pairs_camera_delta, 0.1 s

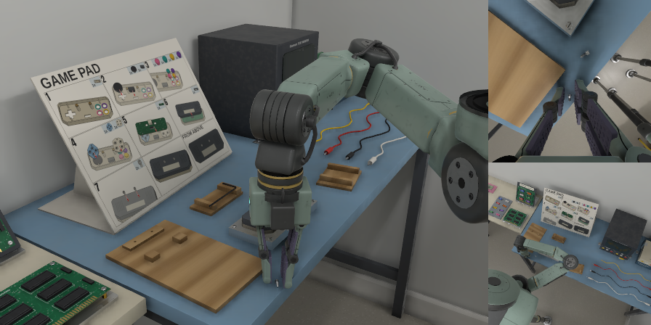R 50 164 779, 0 91 41, 100 -1 4, 16. Base. Camera 487, 0 -91 -41

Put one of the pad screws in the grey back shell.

position x=+0 y=+1 z=+1 rotation rx=+0.1 ry=+0.0 rz=+0.0 | base forward=+0 left=+0 turn_left=+0.0
